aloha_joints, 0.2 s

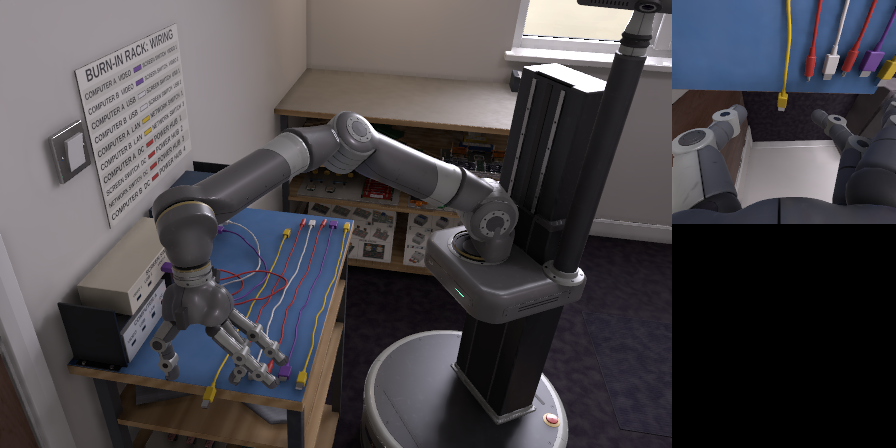R joints 17 58 62 59 -68 94 -146, 747 176 53, 2 20 -98, -85 51 9, 89, tips 0 -64 176, 30 124 156, 0 49 178, -30 125 157. Torso joints 535. Base. Camera 811 855 756, -34 -78 -52, -92 38 3
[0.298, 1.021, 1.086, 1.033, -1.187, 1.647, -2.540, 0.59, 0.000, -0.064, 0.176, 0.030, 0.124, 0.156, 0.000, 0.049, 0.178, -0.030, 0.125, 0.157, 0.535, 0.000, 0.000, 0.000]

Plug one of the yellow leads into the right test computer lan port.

[0.357, 1.037, 1.131, 1.074, -1.142, 1.586, -2.529, 0.46, 0.000, -0.054, 0.176, 0.030, 0.125, 0.156, 0.000, 0.037, 0.178, -0.030, 0.125, 0.157, 0.535, 0.000, 0.000, 0.000]
